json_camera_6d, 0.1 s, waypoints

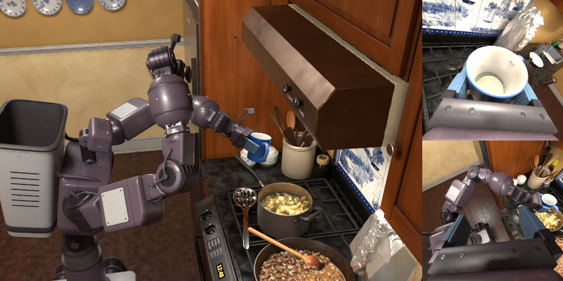R -125 -216 1483, 13 13 98, 99 6 -14, 94. L 180 22 1706, 82 54 -21, -38 23 -90, 77. Camera 2139, -1 -86 -50
{"right": {"position": [-0.125, -0.216, 1.483], "rotation": [0.073, -0.990, 0.120, 0.989, 0.056, -0.135], "gripper": 0.094}, "left": {"position": [0.180, 0.022, 1.706], "rotation": [0.435, -0.811, -0.390, -0.380, 0.228, -0.897], "gripper": 0.077}}

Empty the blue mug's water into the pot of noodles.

{"right": {"position": [-0.124, -0.216, 1.483], "rotation": [0.072, -0.990, 0.122, 0.990, 0.055, -0.133], "gripper": 0.094}, "left": {"position": [0.200, 0.054, 1.661], "rotation": [0.493, -0.822, -0.286, -0.317, 0.137, -0.939], "gripper": 0.067}}
